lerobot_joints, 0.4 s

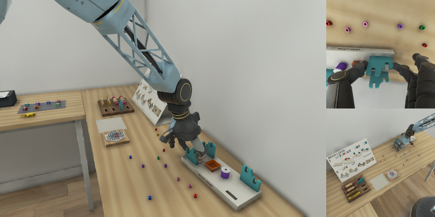R joints 43 41 33 104 140 -25 110, 777 -212 66, 34 -3 -94, 9 100 1, 63, tips 0 -45 176, 30 94 177, 0 42 178, -30 102 174. Torso joints 458. Base. Camera 283 -665 529, 56 73 -40, 80 -61 2
{"j1.pos": 42.6, "j2.pos": 40.9, "j3.pos": 32.9, "j4.pos": 104.3, "j5.pos": 140.3, "j6.pos": -24.6, "j7.pos": 109.6, "grip.pos": 41, "thumb_x.pos": 0.0, "thumb_y.pos": -44.7, "thumb_z.pos": 175.7, "index_x.pos": 30.3, "index_y.pos": 94.4, "index_z.pos": 176.6, "middle_x.pos": 0.0, "middle_y.pos": 41.8, "middle_z.pos": 177.6, "ring_x.pos": -30.3, "ring_y.pos": 101.8, "ring_z.pos": 174.1, "t1.pos": 458.1, "forward.pos": 0.0, "left.pos": 0.0, "turn_left.pos": 0.0}

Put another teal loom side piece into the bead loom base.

{"j1.pos": 42.1, "j2.pos": 41.7, "j3.pos": 32.1, "j4.pos": 104.3, "j5.pos": 139.8, "j6.pos": -24.0, "j7.pos": 110.0, "grip.pos": 32, "thumb_x.pos": 0.0, "thumb_y.pos": -20.5, "thumb_z.pos": 170.8, "index_x.pos": 30.3, "index_y.pos": 94.1, "index_z.pos": 176.8, "middle_x.pos": 0.0, "middle_y.pos": 6.5, "middle_z.pos": 167.8, "ring_x.pos": -30.3, "ring_y.pos": 107.9, "ring_z.pos": 169.9, "t1.pos": 457.4, "forward.pos": -0.2, "left.pos": 0.0, "turn_left.pos": 0.0}
